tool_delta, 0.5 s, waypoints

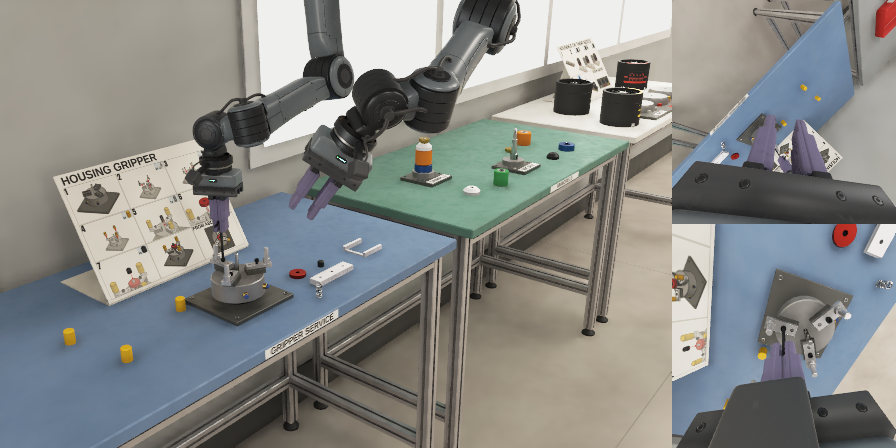R -254 560 1451, 0 100 0, 98 0 -20, 4. L -53 381 1071, -55 82 15, -83 -55 -4, 22. Base. Camera 727, 0 36 93, 100 1 0

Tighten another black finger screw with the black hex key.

R500500493500500532499 L500499500 B500500500
